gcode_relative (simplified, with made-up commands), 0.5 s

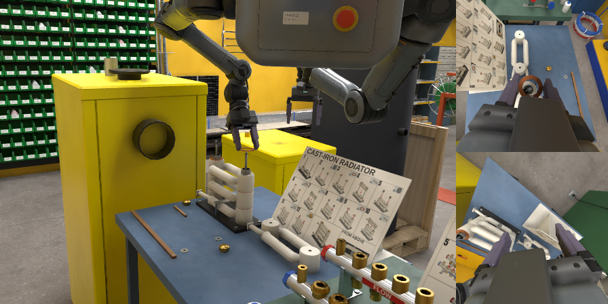R 534 6 347, 0 0 -100, 0 -100 0, 94. L 338 181 290, -60 -31 -74, -46 89 0, 51. Base. Camera -940 15 608, 95 17 -26, 18 -98 3

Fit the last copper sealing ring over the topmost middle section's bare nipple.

T2 G91 G1 X1.1 Y-0.2 Z-26.4 A0.0 B0.0 C-0.5 S45.5
